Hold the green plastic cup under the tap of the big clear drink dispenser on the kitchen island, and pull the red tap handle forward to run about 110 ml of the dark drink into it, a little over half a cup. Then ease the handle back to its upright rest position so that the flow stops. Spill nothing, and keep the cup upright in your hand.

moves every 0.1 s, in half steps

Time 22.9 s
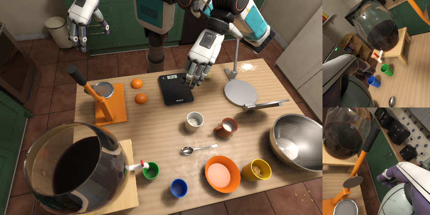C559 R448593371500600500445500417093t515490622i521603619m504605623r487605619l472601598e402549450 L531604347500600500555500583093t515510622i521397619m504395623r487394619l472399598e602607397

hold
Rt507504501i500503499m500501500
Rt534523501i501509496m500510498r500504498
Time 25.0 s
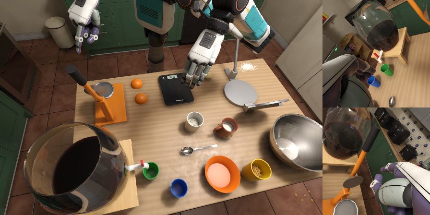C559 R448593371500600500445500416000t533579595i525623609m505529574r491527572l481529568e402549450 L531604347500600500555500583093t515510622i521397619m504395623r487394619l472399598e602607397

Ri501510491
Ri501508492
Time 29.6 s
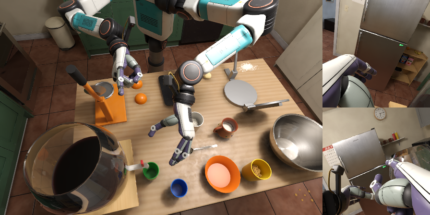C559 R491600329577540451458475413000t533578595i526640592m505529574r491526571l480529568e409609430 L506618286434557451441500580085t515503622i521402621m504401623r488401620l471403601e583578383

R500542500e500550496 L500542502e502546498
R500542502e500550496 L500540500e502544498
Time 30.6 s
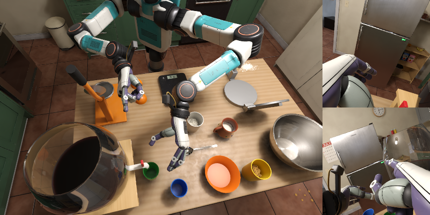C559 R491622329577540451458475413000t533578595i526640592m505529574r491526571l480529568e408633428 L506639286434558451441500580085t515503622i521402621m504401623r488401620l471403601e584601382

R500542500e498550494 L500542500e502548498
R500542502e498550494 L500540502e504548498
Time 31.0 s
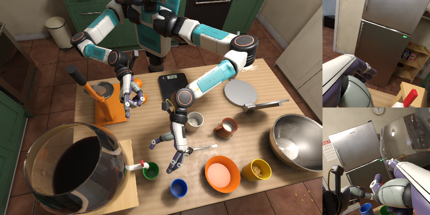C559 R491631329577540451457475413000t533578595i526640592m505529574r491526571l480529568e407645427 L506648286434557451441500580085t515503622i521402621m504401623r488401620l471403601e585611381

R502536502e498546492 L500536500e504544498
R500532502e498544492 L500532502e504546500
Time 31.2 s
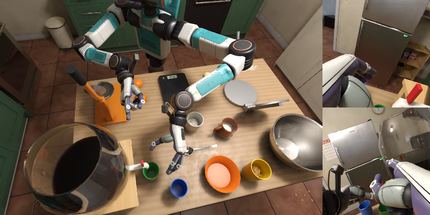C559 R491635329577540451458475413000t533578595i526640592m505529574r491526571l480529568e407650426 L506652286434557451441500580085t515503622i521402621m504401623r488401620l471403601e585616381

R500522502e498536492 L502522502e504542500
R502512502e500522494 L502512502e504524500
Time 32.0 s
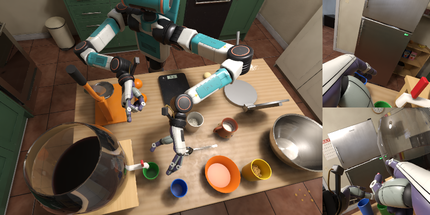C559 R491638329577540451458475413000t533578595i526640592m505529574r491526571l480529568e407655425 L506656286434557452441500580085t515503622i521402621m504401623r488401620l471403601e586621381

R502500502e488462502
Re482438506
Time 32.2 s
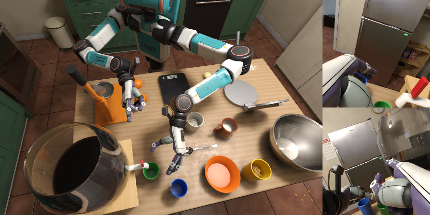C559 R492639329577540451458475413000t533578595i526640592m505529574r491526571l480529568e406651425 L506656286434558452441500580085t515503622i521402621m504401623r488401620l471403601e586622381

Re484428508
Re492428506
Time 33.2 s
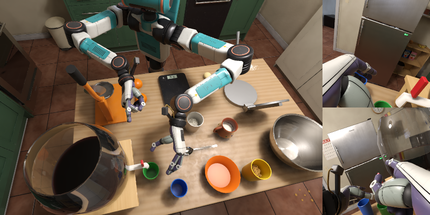C559 R491639329577540451457475413000t533578595i526640592m505529574r491526571l480529568e403630428 L506656287434557452441500580085t515503622i521402621m504401623r488401620l471403601e586621381

L490542492t500496500i500504501m500505500r500504500l501503501
R502498502 L486556488t500490501i500505501m500503500r500504500
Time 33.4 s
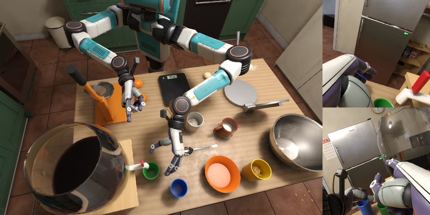C559 R491639329577540451457475413000t533578595i526640592m505529574r491526571l480529568e403630428 L504660286434558452441500581082t515501622i521404621m504403623r488403620l472405601e584621380

L482562486t500499500i500497499m500501500r500500499l500496498
L476564484498500500500t500500499i500499500m500502500r500501500l500497499
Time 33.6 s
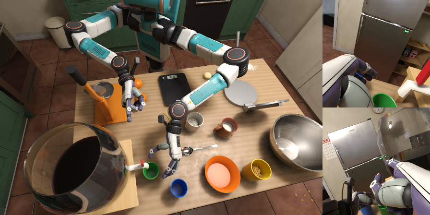C559 R491638329577540451457475413000t533578595i526640592m505529574r491526571l480529568e403630428 L502667284434557452441500581076t515496623i521405622m504405623r488405619l472405601e581622377

L476562482t500500499i500503501m500501500l500499500
R500500500 L476552482t500501500i500503501m500502500l500504502
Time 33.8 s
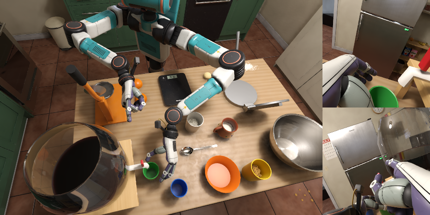C559 R491638329577540451457475413000t533578595i526640592m505529574r491526571l480529568e403630428 L500674282434557451441500580077t515498622i521405622m504406623r488405619l472403601e577623374

L478542484t500501500
L484532488
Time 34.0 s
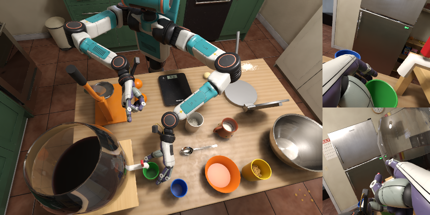C559 R491638329577540451458475413000t533578595i526640592m505529574r491526571l480529568e403630428 L497679280434557451441500580076t515498622i521407622m504406623r488406620l472406602e573624371

L488522492
L494510498
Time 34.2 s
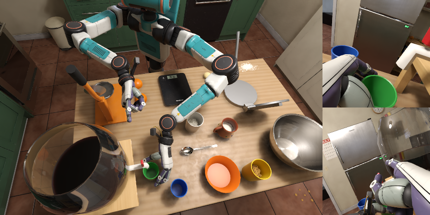C559 R491639329577540451458475413000t533578595i526640592m505529574r491526571l480529568e403630428 L496682279434557451441500580076t515498622i521407622m504407623r488406620l472406602e570625370

L498502502
hold
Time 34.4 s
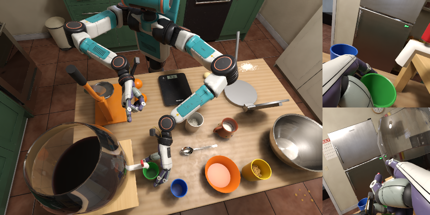C559 R491638329577540451458475413000t533578595i526640592m505529574r491526571l480529568e403630428 L495682279434557451441500580076t515498622i521407622m504407623r488406620l472406602e570625370

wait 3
L502498500
hold
hold
L500498502
hold
Lt500499500i500502500m500502500r500501500l500499500
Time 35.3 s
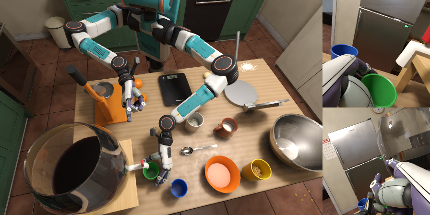C559 R491638329577540451458475413000t533578595i526640592m505529574r491526571l480529568e403630428 L496682279434557451441500580076t515498622i521407622m504407623r488406620l472406602e570625370

Lt500496500i500505501m500505500r500504500l500502501
Lt500496500i500503500m500505500r500504500
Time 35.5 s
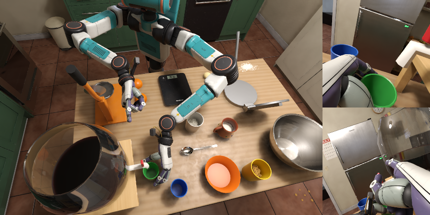C559 R491639329577540451458475413000t533578595i526640592m505529574r491526571l480529568e403630428 L496682279434557451441500580071t515496622i521410623m504410623r488408620l472407603e570625370

Lt500496500i500504501m500505500r500504500l500503501
Lt500497500i500506500m500505500r500504500l500504501
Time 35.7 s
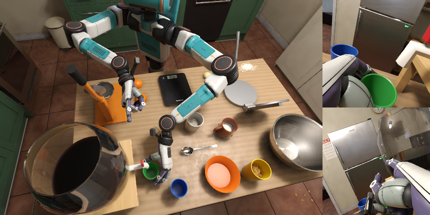C559 R491638329577540451458475413000t533578595i526640592m505529574r491526571l480529568e403630428 L496682279434557451441500580066t515494622i521412623m504413623r488410620l472409603e570625370

Lt500497500i500505500m500505500r500504500
Lt500497500i500504500m500505500r500504500l500499500
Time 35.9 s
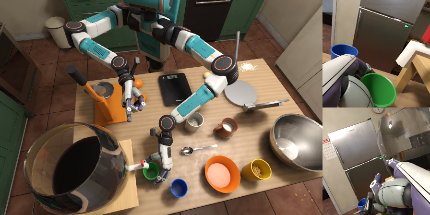C559 R491639329577540451458475413000t533578595i526640592m505529574r491526571l480529568e403630428 L496682279434557451441500580061t515492622i521416623m504416623r488413620l472411604e570625370

L500498500t500497500i500505500m500505500r500504500
Lt500497500i500506500m500505500r500504500l500499500
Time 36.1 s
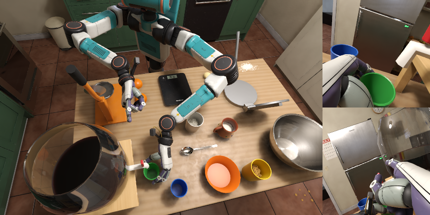C559 R491638329577540451458475413000t533578595i526640592m505529574r491526571l480529568e403630428 L496682279434557451441500580056t515490622i521419623m504419623r488415620l472409604e570625370

Lt500497500i500505500m500505500r500504500l501503501
Lt500501500i500499500m500505500r500505500l501504501
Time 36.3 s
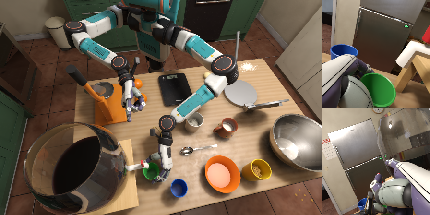C559 R491639329577540451458475413000t533578595i526640592m505529574r491526571l480529568e403630428 L496682279434557451441500580054t516490622i521420623m504421623r488418620l472411604e570625370

Lt500497500i500502500m500501500r500506500l500505502
Lt500491499i500504500r500507500l500507502
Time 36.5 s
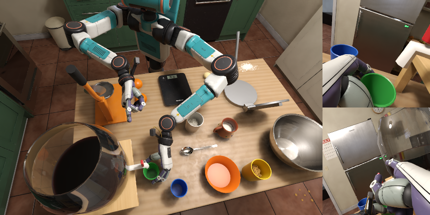C559 R491639329577540451458475413000t533578595i526640592m505529574r491526571l480529568e403630428 L496682278434557451441500580054t516490622i521420623m504421623r488422620l472414605e570625370

Lt500486499i500507500m500502499l500509502
L500496502m500504499r500502500l500509502
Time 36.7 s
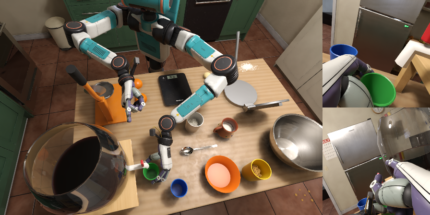C559 R491639329577540451457475413000t533578595i526640592m505529574r491526571l480529568e403630428 L495682279434557451441500581053t516489622i521421623m504421623r488423620l472420607e570625370

L500484502i500507500
R500500500 L500470500r500502499
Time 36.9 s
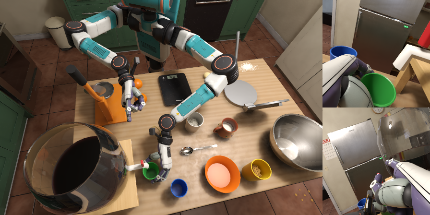C559 R491639329577540451457475413000t533578595i526640592m505529574r491526571l480529568e403630428 L495680279434557451441501581052t516489623i521421623m504421623r488423620l472424607e570624370

L502464500500508500500
L502464502500516500500t499489498
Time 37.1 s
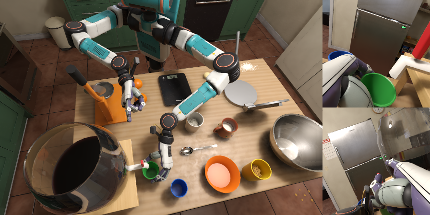C559 R491639330577540451458475413000t533578595i526640592m505529574r491526571l480529568e403630428 L495676279432557454444500583052t516489623i521421623m504421623r488423619l472424608e572623371

L500476500500524502500
L496486500500532502500
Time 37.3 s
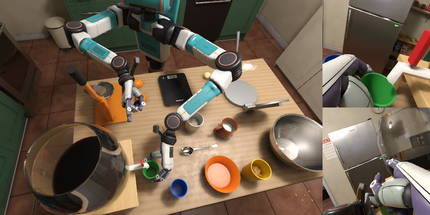C559 R491639329577540451458475413000t533578595i526640592m505529574r491526571l480529568e403630428 L495674279427557461453500588052t516489623i521421623m504421623r488423619l472424608e574622372

L498494500498536502500
L496496500498536502500
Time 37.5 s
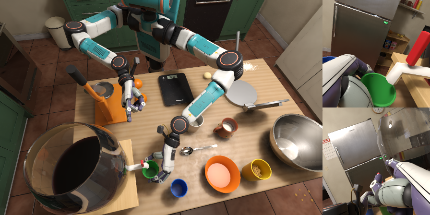C559 R491639329577540451458475413000t533578595i526640592m505529574r491526571l480529568e403630428 L495673279423556469462500593052t516488623i521421623m504421623r488423619l472424608e576623373

L498500502500534502500
R500500498 L496496500500534502500
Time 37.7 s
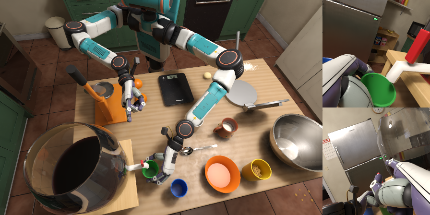C559 R491639329577540451457475413000t533578595i526640592m505529574r491526571l480529568e403630428 L494674280419555482478500598052t516488623i521421623m504421623r488423619l472424608e575621373

R506502482 L498496500500534500500
R512508464 L498498500500534500500
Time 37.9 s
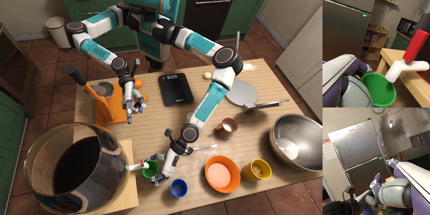C559 R492639327577540451458475413000t533578595i526640592m505529574r491526571l480529568e405630427 L494673280417555492491500600052t516488623i521421623m504421623r488423619l472424608e571617372

R518512446 L498500500500534500500
R522516436 L498500500500534498500
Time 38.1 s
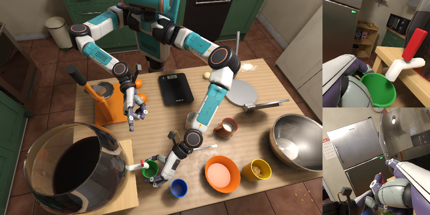C559 R494641320577540451458475413000t533578595i526640592m505529574r491526571l480529568e409631424 L493673280417556503504500600052t516488623i521421623m504421623r488423619l472424608e566615371

R524516432500502498500e562524466 L498498502500534498500
R522516432e566526468 L498498502500534498500
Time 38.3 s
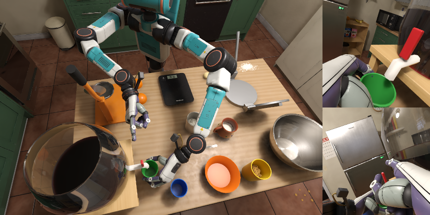C559 R497643312577540451457475413000t533578595i526640592m505529574r491526571l480529568e416633421 L493673281419556514517500599052t516488623i521421623m504421623r488423619l472424608e562615369

R520514436e568514472 L498500502500534498500
R518512442e566514478 L496498502500534498500
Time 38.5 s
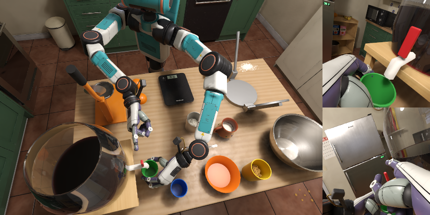C559 R498644307577540451457476413000t533578595i526640592m505529574r491526571l480529568e423634418 L493673281421557522527500596052t516488623i521421623m504421623r488423619l472424608e558618367

R514510454e558516482 L498498502500530498500
R510508466500500498500e546510488 L498498502500522500500
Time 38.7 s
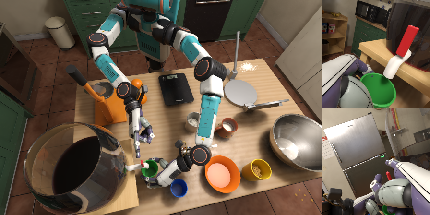C559 R500646300578540451457476413000t533578595i526640592m505529574r491526571l480529568e430636415 L493673281425558533540500592052t516488623i521421623m504421623r488423619l472424608e553622364

R504502482 L498498502500512500500
hold
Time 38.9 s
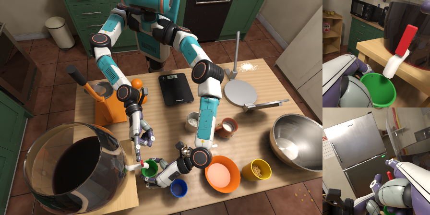C559 R501646299578539451457476413000t533578595i526640592m505529574r491526571l480529568e433636415 L493673281426558535543500590052t516488623i521421623m504421623r488423619l472424608e551624363

Lr500501500
hold
